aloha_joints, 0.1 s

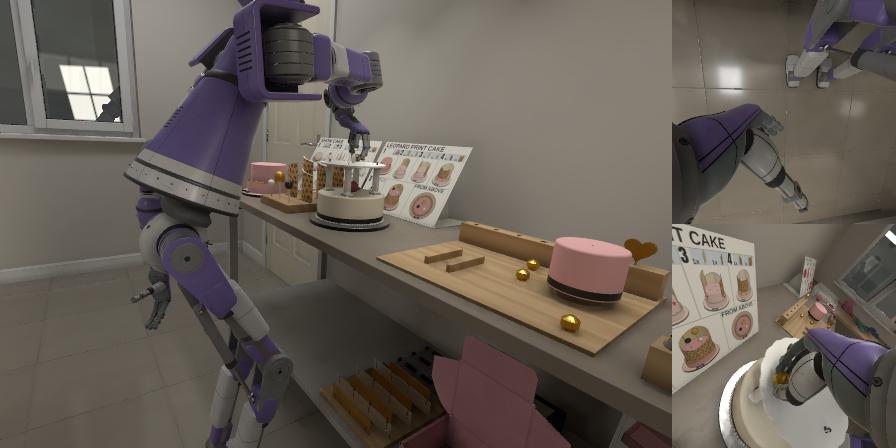R joints 117 -18 -101 60 85 -115 153, 472 100 1015, 0 0 -100, 18 -98 0, 17, tips 15 31 124, 24 63 125, 6 63 125, -10 44 55. L joints -20 18 -3 50 65 -43 -15, -192 225 534, -69 -61 -40, -40 -14 90, 96, tips 15 12 123, 21 -106 124, 4 -106 125, -13 -107 122. Torso joints 461. Base. Camera -303 -889 1079, 56 79 -24, 82 -57 6
[-0.349, 0.308, -0.047, 0.880, 1.139, -0.746, -0.255, 1.00, 0.015, 0.012, 0.123, 0.021, -0.106, 0.124, 0.004, -0.106, 0.125, -0.013, -0.107, 0.122, 2.046, -0.309, -1.765, 1.041, 1.478, -2.013, 2.673, 0.17, 0.015, 0.031, 0.124, 0.024, 0.063, 0.125, 0.006, 0.063, 0.125, -0.010, 0.044, 0.055, 0.461, 0.000, 0.000, 0.000]

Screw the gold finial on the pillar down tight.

[-0.349, 0.308, -0.048, 0.878, 1.139, -0.746, -0.256, 1.00, 0.015, 0.012, 0.123, 0.021, -0.106, 0.124, 0.004, -0.106, 0.125, -0.013, -0.107, 0.122, 2.059, -0.337, -1.803, 0.961, 1.558, -2.007, 2.726, 0.02, 0.017, 0.048, 0.118, 0.022, 0.055, 0.122, 0.006, 0.054, 0.122, -0.010, 0.043, 0.055, 0.462, 0.000, 0.000, 0.000]
